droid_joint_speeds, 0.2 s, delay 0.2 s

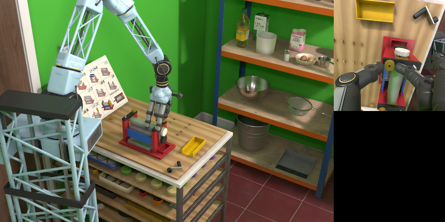R joints 10 31 -29 126 33 29 129, 489 -296 191, 2 -1 -100, -97 23 -2, 22, tips 0 -23 175, 30 100 175, 0 22 178, -30 95 176. Torso joints 684. Base. Camera -1330 -820 1347, 83 23 -51, 27 -96 0

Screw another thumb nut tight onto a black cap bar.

[0.45, -0.07, 0.53, -0.01, -0.55, -0.09, -1.46, 0.82, 0.000, 0.002, 0.000, 0.000, 0.071, -0.046, 0.000, 0.007, 0.005, 0.000, 0.083, -0.044, 0.000, 0.000, 0.000, 0.00]
